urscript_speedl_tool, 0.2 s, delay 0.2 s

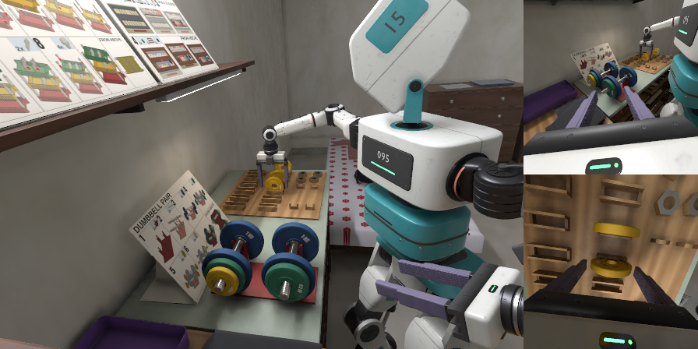R -3 631 1325, 0 100 0, 96 0 -27, 112. L 202 410 428, -59 30 75, 78 0 62, 64. Base. Camera 695, -4 40 92, 99 10 0

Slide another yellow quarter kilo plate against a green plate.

speedl(in_tool([0.000, -0.001, 0.013, 0.00, 0.00, 0.00]), a=5) # right
rq_move(32) # right
speedl(in_tool([0.000, 0.000, 0.000, 0.00, 0.00, 0.00]), a=5) # left
rq_move(128) # left
set_base([0.000, 0.000, 0.00])
